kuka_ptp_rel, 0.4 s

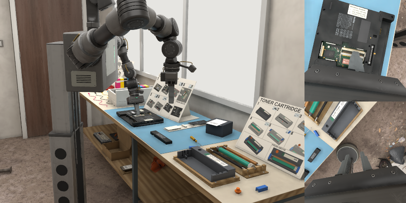R joints 127 41 -122 123 -70 19 -12, 450 -291 1142, 0 0 -100, 0 -100 0, 30. L joints 56 97 -125 110 -8 8 -148, 192 517 843, 23 -37 -90, -85 -52 0, 0. Torso joints 836. Base. Camera 500 -1608 1457, -10 97 -24, 100 10 0

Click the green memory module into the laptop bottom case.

R: PTP_REL {A1 -0.08, A2 -0.01, A3 -0.06, A4 -0.21, A5 0.01, A6 0.01, A7 -0.21}
L: PTP_REL {A1 0.56, A2 1.01, A3 6.61, A4 5.47, A5 -12.22, A6 -12.23, A7 3.62}
L: GRIP(22.0)
